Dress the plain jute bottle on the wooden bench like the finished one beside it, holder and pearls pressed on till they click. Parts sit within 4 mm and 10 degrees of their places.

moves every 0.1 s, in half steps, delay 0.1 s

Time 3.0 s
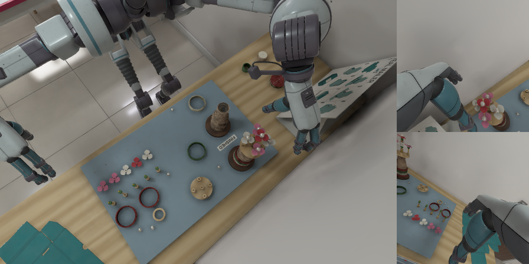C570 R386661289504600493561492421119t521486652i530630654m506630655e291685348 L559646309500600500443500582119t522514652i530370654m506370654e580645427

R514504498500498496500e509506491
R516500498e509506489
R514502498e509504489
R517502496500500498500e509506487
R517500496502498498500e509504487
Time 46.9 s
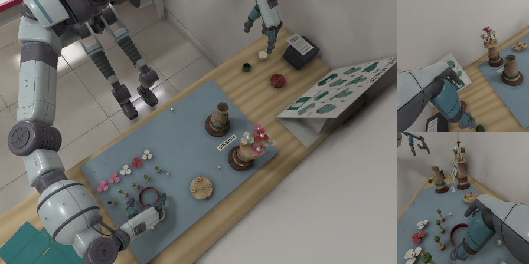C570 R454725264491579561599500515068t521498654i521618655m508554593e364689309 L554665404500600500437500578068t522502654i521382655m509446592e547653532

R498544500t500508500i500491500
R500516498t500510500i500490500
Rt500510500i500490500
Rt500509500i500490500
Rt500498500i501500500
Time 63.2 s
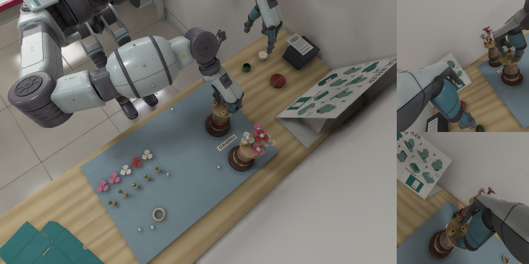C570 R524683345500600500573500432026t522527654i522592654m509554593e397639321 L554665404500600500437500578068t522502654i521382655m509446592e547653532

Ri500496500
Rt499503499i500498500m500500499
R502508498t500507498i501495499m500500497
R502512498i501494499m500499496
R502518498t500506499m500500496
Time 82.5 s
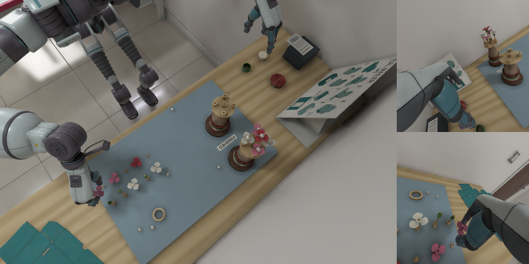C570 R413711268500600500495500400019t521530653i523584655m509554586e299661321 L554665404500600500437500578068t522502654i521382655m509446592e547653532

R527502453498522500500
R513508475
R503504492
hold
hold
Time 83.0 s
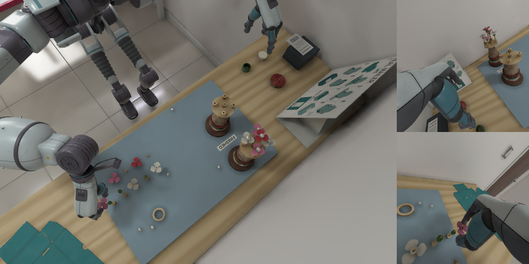C570 R418711260500600500482500402019t521530653i523584655m509554586e310659316 L554665404500600500437500578068t522502654i521382655m509446592e547653532

hold
hold
R510500505
R519500512
R523500515
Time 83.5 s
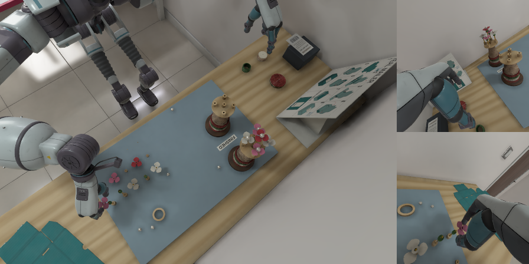C570 R419711260501600500483500402019t521530653i523584655m509554586e310659316 L554665404500600500437500578068t522502654i521382655m509446592e547653532

R519502512
R510506505
R500510498
R495510493
R495510493
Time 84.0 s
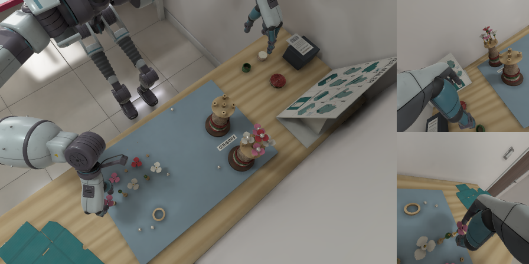C570 R422713262500600500483500402019t521530653i523584655m509554586e313659315 L554665404500600500437500578068t522502654i521382655m509446592e547653532

R494510495t501503500
R494510495
R496512498
R500514500e502496498
R502514502
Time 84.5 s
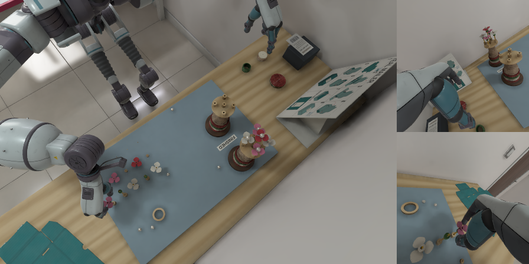C570 R420715261500600500483500402019t522530654i523584655m509554586e312661315 L554665404500600500437500578068t522502654i521382655m509446592e547653532

R502512502
hold
hold
hold
Ri500498500
Rt500501500i500499500
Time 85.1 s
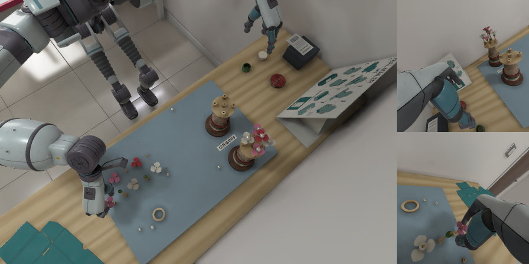C570 R421717261500600500483500402019t522530654i523584655m509554586e312660315 L554665404500600500437500578068t522502654i521382655m509446592e547653532

Rt500499500i500500499
Ri500501500
Rt500499500i500501500
Rt500499500i500502500
Rt500497500i499503500
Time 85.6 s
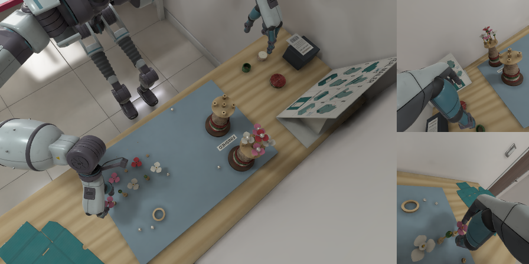C570 R421717261500600500483500402021t522529654i522586655m509554586e312660315 L554665404500600500437500578068t522502654i521382655m509446592e547653532

R500498500t500493500i499506500m500500502
R500480500t500491500i499509500m500500505
R500458502500496500500i499508500m500500506
R498444520500484500500
R495444542500474500500i500502500m499500502
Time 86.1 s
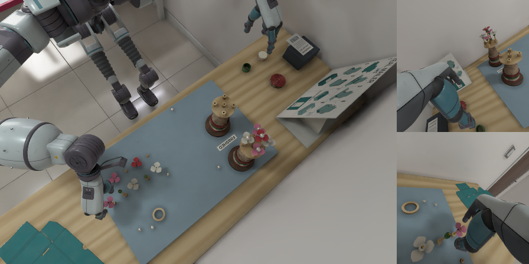C570 R421714261500600500484500401034t521520654i521595655m509554590e312660315 L555665404500600500437500578068t522502654i521382655m509446592e547653532

R490464569500468500500m499500501e456494519
R491490585500466500500e451502521
R490524589502470500500m500500501e456512519
R492550578502478500500e462516516
R495576550502488500500
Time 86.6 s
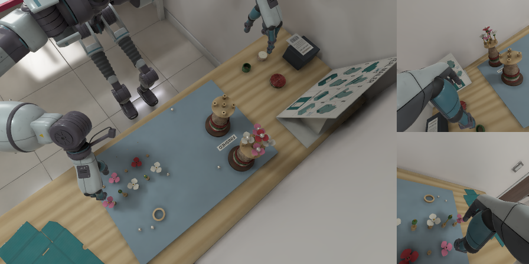C570 R419707278500600499509499400036t522519654i521597655m508554592e301659320 L554665404500600500437500578068t522502654i521382655m509446592e547653532

R497586524
R499578508
R500556502
R500528500
hold
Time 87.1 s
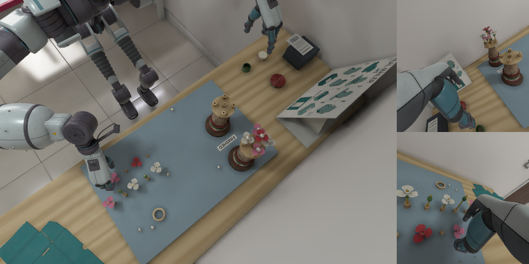C570 R418725285500600499514499401036t522519654i521597655m508554593e299665321 L555665404500600500437500578068t522502654i521382655m509446592e547653532

hold
hold
hold
R500518498t500504500i500497500
R498530498t500507500i501493500
R498528498t500510500i501490500
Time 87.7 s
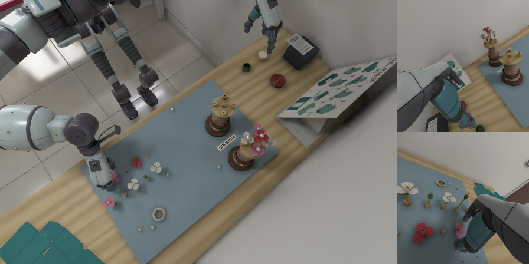C570 R418728285500600500514500401034t522521654i521596655m508554593e299666321 L554665404500600500437500578068t522502654i521382655m509446592e547653532

Rt500511499i501489500
Rt500511499i501489500
Rt500502499i500497499m500500499
Rm500500496
R500498500i500500499
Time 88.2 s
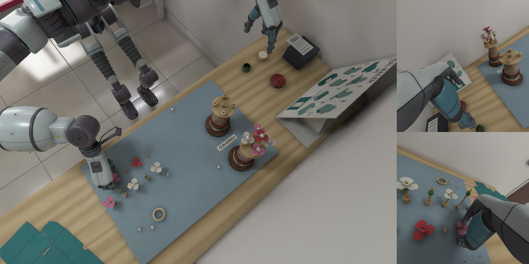C570 R418730284500600499514500401019t521530653i523585655m508554592e299667321 L554665404500600500437500578068t522502654i521382655m509446592e547653532

R500494500t500504500i500497500m500500496
R500484500m500500497e502488500
R504464504m500500497e502482500
R509444509500498500500e506478499
R525428527e521474490
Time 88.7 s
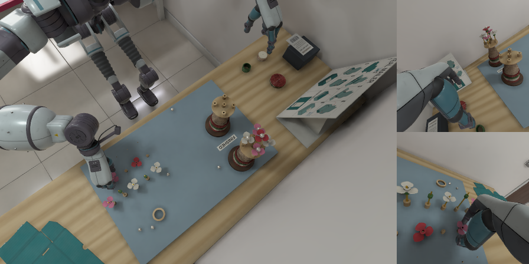C570 R418725285500600499514499401019t521531653i523585655m508554586e299665321 L554665404500600500437500578068t522502654i521382655m509446592e547653532

R546424541e544470483
R574434540e575464472
R594452522500498502500e594466466
R602478487e600474469 Le502508500
R595494456500498500500e591486474
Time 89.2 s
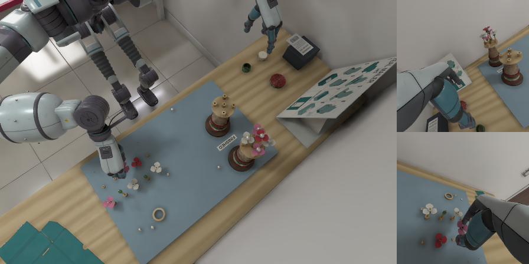C570 R435710292500600499516500401019t521531653i522585655m509554586e312658316 L555664404500600500437500578068t522502654i521382655m509446592e547652532

R572510449e570500482
R548508461500498498500e545500489
R522510480
hold
hold
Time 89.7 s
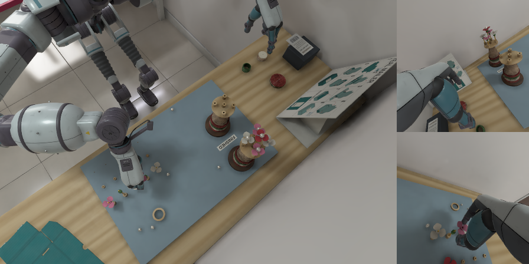C570 R449711283500600500517501401019t521531653i522585655m509554586e328656311 L555665404500600500437500578068t522502654i521382655m509446592e547653532

hold
hold
R507500509
R514500518
R518500522
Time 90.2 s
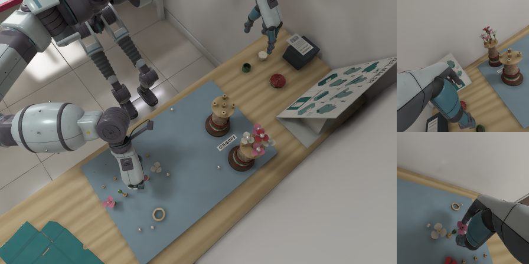C570 R449711284500600500517500401019t521531653i522585655m509554586e328656311 L554665404500600500437500578068t522502654i521382655m509446592e547653532

R514502518
R507506509
R500508498
R497510494
R497510492
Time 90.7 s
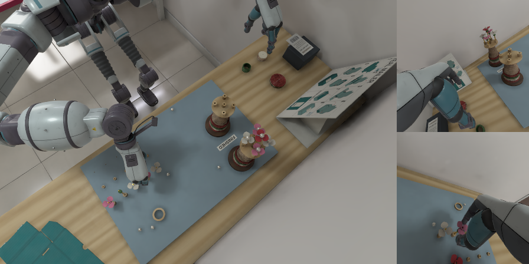C570 R452713287500600500517500401019t521531653i522585655m509554586e331656311 L555665404500600500437500578068t522502654i521382655m509446592e547653532

R497510494
R497510494
R498512496
R500514500e498498500
R500514502
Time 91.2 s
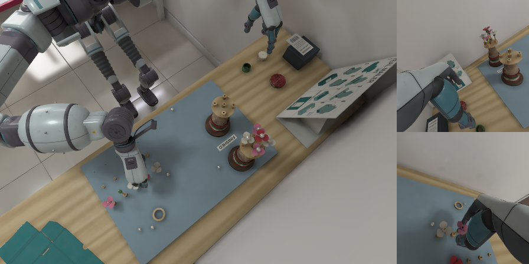C570 R451715285500600500517500401019t521531653i522585655m509554586e330658311 L554665404500600500437500578068t522502654i521382655m509446592e547653532

R500512502
hold
R500504500
hold
hold
hold
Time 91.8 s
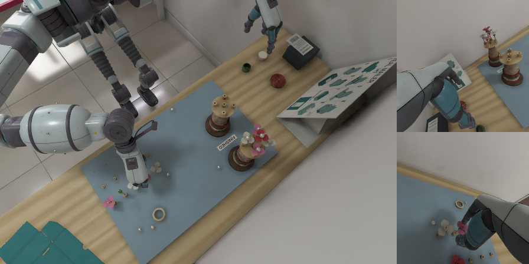C570 R451718285500600500517500401019t521531653i522585655m509554586e330658311 L555665404500600500437500578068t522502654i521382655m509446592e547653532

Rt500502500i500498500
Rt500499500i500499500
Ri500501500
Rt500499500
Rt500499500i500502500
hold
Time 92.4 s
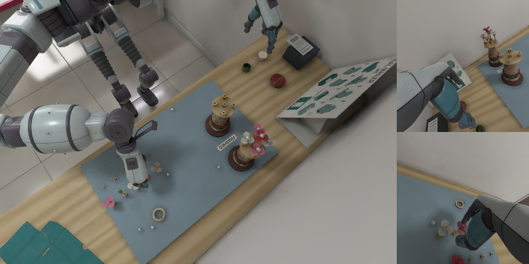C570 R451718285500600500517500401021t521529653i522586655m508554586e330658311 L554665404500600500437500578068t522502654i521382655m509446592e547653532

Rt500495500i499505500
R500498500t500492500i499508500m500500503
R500484500t500491500i499509500m500499504
R500472500m500500505
R500476500m500500504
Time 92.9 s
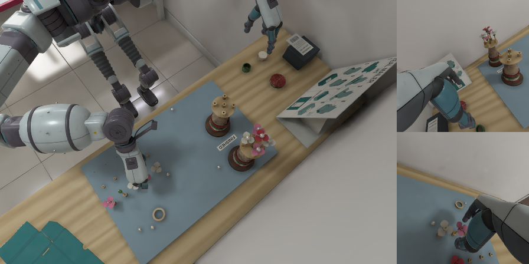C570 R451716285500600500517500401033t521521653i521596655m508554589e330658311 L555665404500600500437500578068t522502654i521382655m509446592e547653532

R500490500
hold
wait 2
Rt501496501i500505501
Rt500486501i499515501
Rt500476500i500525499m500500501
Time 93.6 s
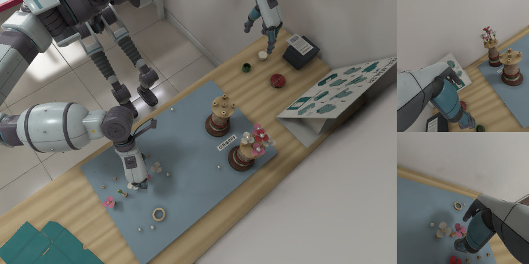C570 R451713285500600500517500401038t521518654i521598655m508554592e330657311 L554665404500600500437500578068t522502654i521382655m509446592e547653532

Rt500474498i500525497
Rt500480497i501517497
hold
hold
hold
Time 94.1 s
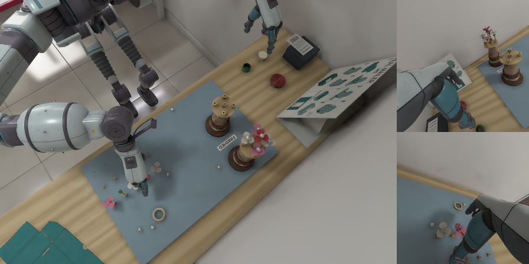C570 R451713285500600500517500401084t521487652i521629653m508554593e330657311 L554665404500600500437500578068t522502654i521382655m509446592e547653532

R505476492500494500500t500506502i500498501
R511454477500488500500t501510502i500495502
R526454446500482500500t500512501i500492501e512480501
R539478418500478500500t500512500i500490501e525492497
R543498398500476500500t500510500i500491500e529504495
